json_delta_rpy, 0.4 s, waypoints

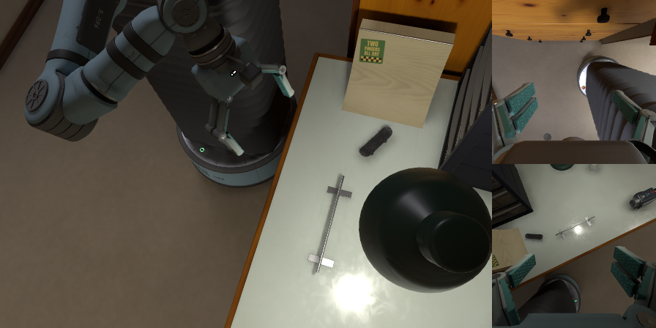R 348 -395 1054, 42 -17 -89, -44 -90 -4, 120. L 252 289 962, 0 0 -100, 0 -100 0, 120. Camera 516 -680 1645, -26 32 -91, 93 32 -16

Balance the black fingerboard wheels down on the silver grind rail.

{"right": {"position": {"x": 90.7, "y": 62.8, "z": -111.7}, "rotation": {"roll": 3.3, "pitch": -6.8, "yaw": 0.1}}, "left": {"position": {"x": -0.1, "y": 0.4, "z": 0.1}, "rotation": {"roll": 0.0, "pitch": 0.1, "yaw": 0.0}}}
